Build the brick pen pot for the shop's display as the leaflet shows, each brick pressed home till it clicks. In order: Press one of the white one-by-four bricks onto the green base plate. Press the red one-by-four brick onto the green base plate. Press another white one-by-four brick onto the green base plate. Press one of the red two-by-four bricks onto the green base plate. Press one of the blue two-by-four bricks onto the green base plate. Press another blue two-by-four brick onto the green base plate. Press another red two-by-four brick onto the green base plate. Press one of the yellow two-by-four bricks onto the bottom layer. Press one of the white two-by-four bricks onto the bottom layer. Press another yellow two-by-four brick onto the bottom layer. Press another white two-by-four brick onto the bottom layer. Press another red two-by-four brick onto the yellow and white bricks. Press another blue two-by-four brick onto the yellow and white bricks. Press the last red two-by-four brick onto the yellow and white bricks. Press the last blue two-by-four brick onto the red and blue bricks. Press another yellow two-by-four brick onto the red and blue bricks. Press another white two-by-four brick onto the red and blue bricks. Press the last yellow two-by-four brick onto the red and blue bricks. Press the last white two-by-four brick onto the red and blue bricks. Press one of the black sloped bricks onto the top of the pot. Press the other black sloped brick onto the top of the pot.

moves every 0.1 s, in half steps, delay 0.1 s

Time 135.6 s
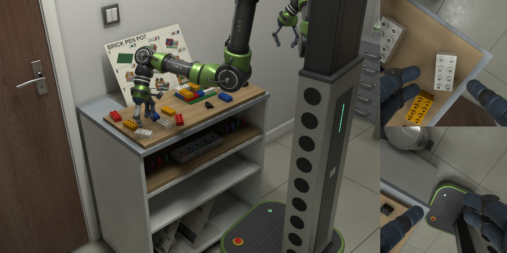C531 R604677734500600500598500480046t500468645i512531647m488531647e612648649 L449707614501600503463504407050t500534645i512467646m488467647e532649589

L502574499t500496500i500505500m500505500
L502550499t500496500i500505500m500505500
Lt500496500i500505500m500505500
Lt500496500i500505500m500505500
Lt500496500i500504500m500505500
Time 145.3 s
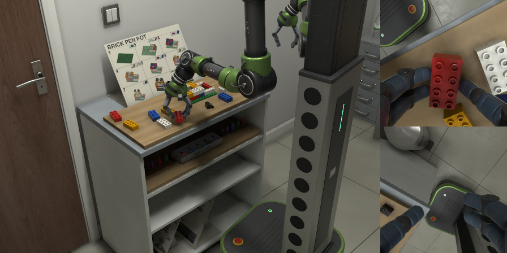C531 R604677734500600500598500480046t500468645i512531647m488531647e612648649 L481713640503600501401503486030t500525645i512478647m488478646e549648574

Lt500468484i500526489m500525490
hold
Li500527488m500526489
L501496502
L505482519500510500500t500472486
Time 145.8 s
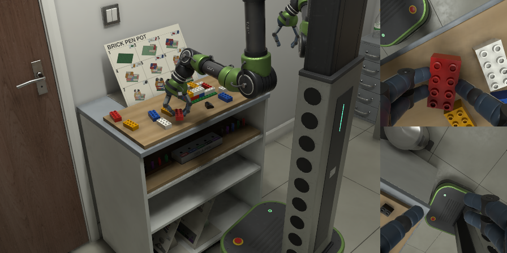C531 R604677734500600500598500480046t500468645i512531647m488531647e612648649 L481712640504600501401504486025t500521644i512479646m488478646e549648574

L512464542500526500500
L522456580499548498500
L531456612499568498500
L537462636497582497500
L541468646497590497500
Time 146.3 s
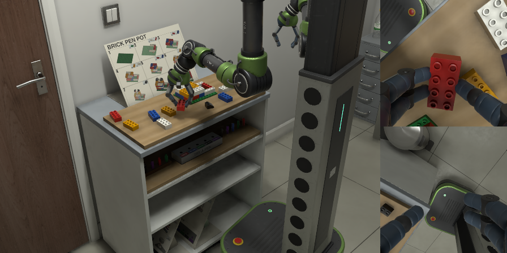C531 R605677734500600500598500480046t500468645i512531647m488531647e612648649 L485705656504600498402504518025t500521644i512479646m488478646e544649580

L542472650497592497500
L542474647499590496500
L537476633501582494500
L531480609501568494500
L520486571502546496500
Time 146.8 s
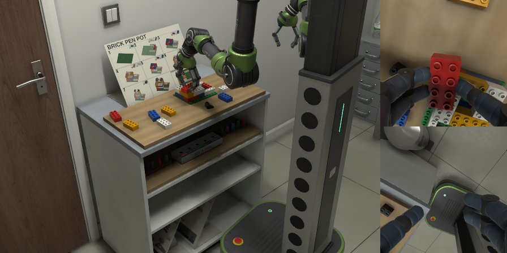C531 R604678734500600500598500480046t500468645i512531647m488531647e612648649 L491701681504600494425508566025t500521644i512479646m488478646e538649592

L511492538
hold
hold
L502498499
hold
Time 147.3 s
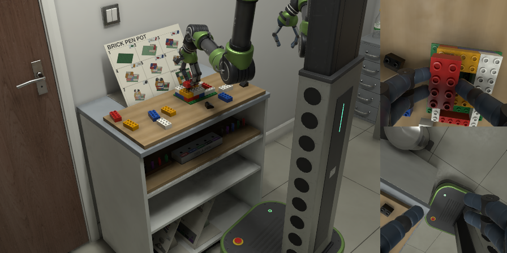C531 R605677734500600500598500480046t500468645i512531647m488531647e612648649 L493700688505600494436508576025t500521644i512479646m488478646e535648599

L502502499
L502514499
L500528497499500498500
L500534497
L500532497
L500526497
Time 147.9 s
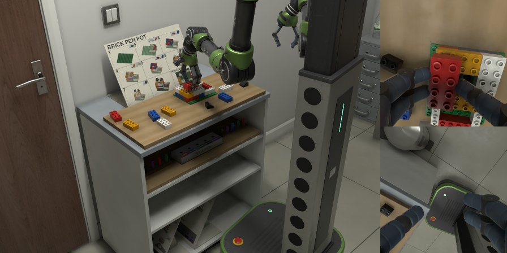C531 R605678734500600500598500480046t500468645i512531647m488531647e612648649 L493704688505600493436509576025t500521644i512479646m488478646e535648599

L500518497
L502512499
hold
hold
Lt500472487i500528488m500527488
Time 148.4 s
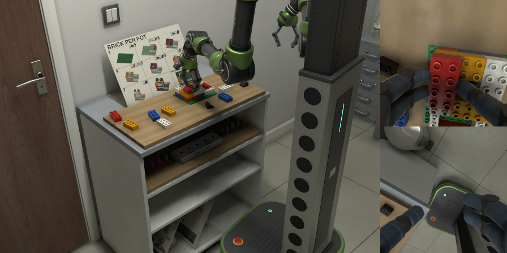C531 R605677734500600500598500480046t500468645i512531647m488531647e612648649 L493707688505600493436509576025t500520644i512479646m488478646e535648599

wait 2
L500508497
L500514497499500498500
L502520496497500497500
L501526494496500498500
L501530494496500498500
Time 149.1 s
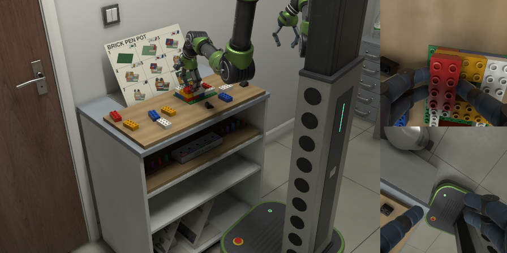C531 R605677734500600500598500480046t500468645i512531647m488531647e612647649 L493707688506600493436510576025t500521644i512479646m488478646e535648600

L501532494t500471485i500526489m500525490
L502530493
L501530492
hold
hold
L502528493492500496500
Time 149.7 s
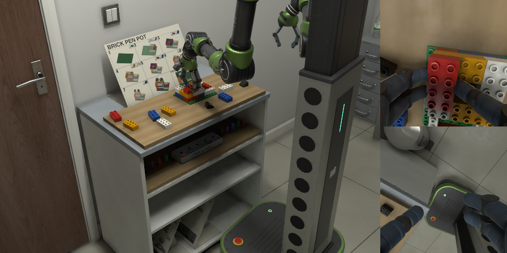C531 R605678734500600500598500480046t500468645i512531647m488531647e612648649 L493708688506600492436510576024t500518642i512477646m488477646e535648600

L502530493488500495500
hold
Lt500474488
hold
hold
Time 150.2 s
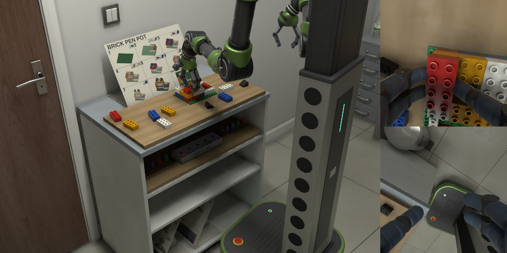C531 R605677734500600500598500480046t500468645i512531647m488531647e612648649 L493708689507599488436514576024t500517641i512476646m488475646e534647603

L504530489490500498500
L502532490485500497500
hold
hold
hold
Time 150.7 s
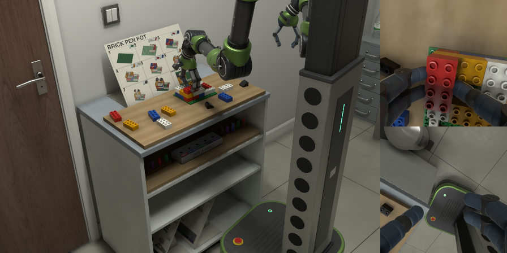C531 R605677734500600500598500480046t500468645i512531647m488531647e612648649 L493708689508598483437518575024t500516640i512475646m488475646e532646606

hold
L505514488500500500500t500482493i500523492m500522493
L505502491506500501500t500494498i500508498m500508498
L505496491510500502500t500501500i500499500m500499500
L504494492515500503500t500501500i500497500m500498500
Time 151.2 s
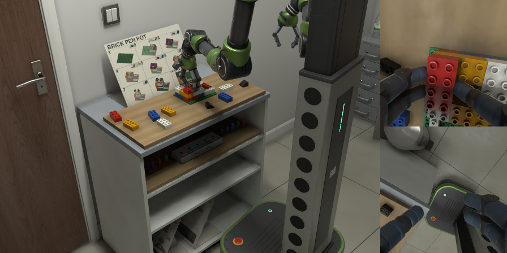C531 R605678734500600500598500480046t500468645i512531647m488531647e612648649 L493708689508599485437516576026t500518641i512475647m488474646e533647604

L505490493515500503500t500502500i500496500m500497500
L505486493514500504500t500502500i500496500m500496500
L503468495t500509502i500495500m500495500
L505454493t500512504m500497501
L519456476496500495500t500511504i500498500
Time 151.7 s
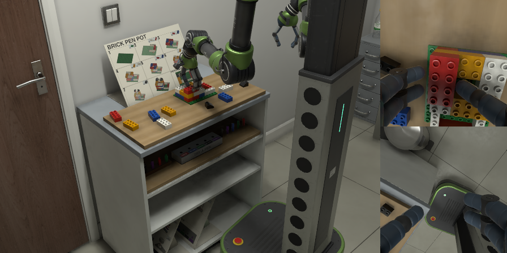C531 R605677734500600500598500480046t500468645i512531647m488531647e612648649 L494704688505600493436509576041t500527643i512469647m488469646e535648599

L535472458490500491500t500506502
L535486458490500491500t500502501
hold
hold
hold
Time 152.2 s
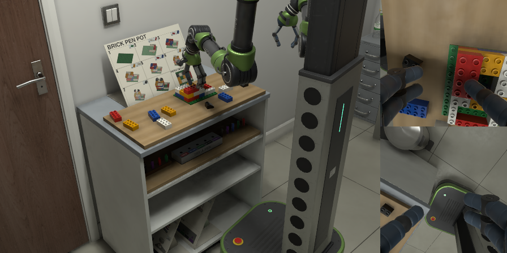C531 R605677734500600500598500480046t500468645i512531647m488531647e612648649 L499700682510599488437515576047t500533645i512468647m488469647e537649595

hold
hold
L503506495
L504512492
L504518492
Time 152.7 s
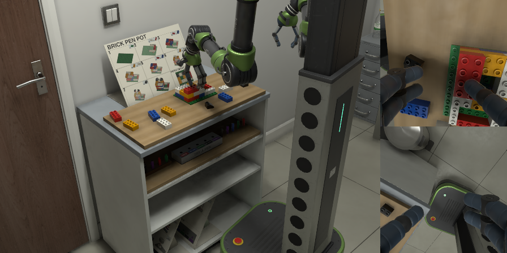C531 R604677734500600500598500480046t500468645i512531647m488531647e612648649 L499701682510599488437516576047t500533645i512468647m488469647e537649595

L502522496
L500522497
L500524497
L500528497t500503501
L502530496t500505502
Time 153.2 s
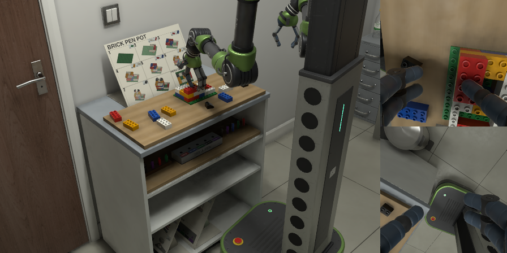C531 R605677734500600500598500480046t500468645i512531647m488531647e612647649 L498703682509599490436513576043t500528644i512468647m488469647e537649595

L502530493t500507502
L504526492t500509503
L506514492t500510503
L506500492t500512504
L505488493t500512504
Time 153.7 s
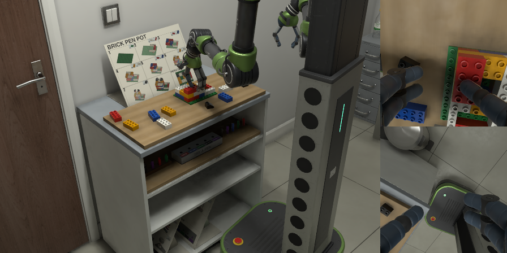C531 R605678734500600500598500480046t500468645i512531647m488531647e612648649 L499703682508599490436513576043t500529644i512468647m488469647e538649594

L503480495t500512503
L502480499
hold
hold
Lt500499499
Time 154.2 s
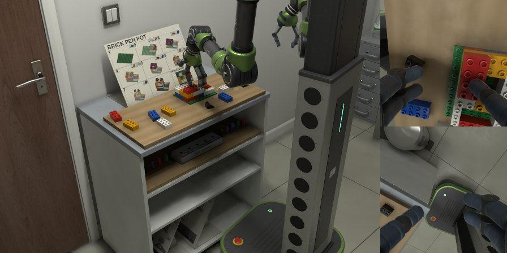C531 R604677734500600500598500480046t500468645i512531647m488531647e612648649 L499700682510599488437515576055t500540647i512468647m488469647e537649595

Lt500494499
Lt500493498
L498500494500496500500t500498499i500497500m500497500
L476496481500478503500t500500499
L450496461501456507500
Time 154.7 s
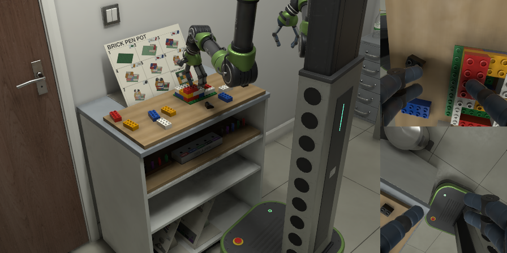C531 R605677734500600500598500480046t500468645i512531647m488531647e612648649 L498700681510599488435515574051t500535646i512467647m488467647e537649595

L416498440500430510500
L391506422500408513500
L375512409502394514500
L368516404502388514500
L367518403503386513500
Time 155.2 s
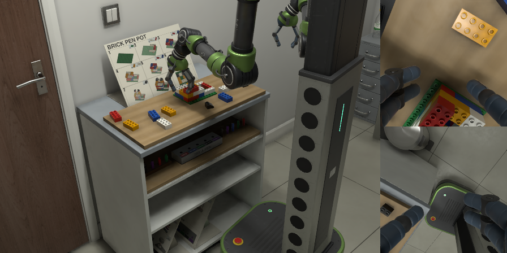C531 R605677734500600500598500480046t500468645i512531647m488531647e612648649 L481701669509599494406510532053t500536645i512466647m488466647e537649593

L368516404505388512500
L382516414503398510500
L402512428504414507500
L433508451502444506500
L464502473501470504500
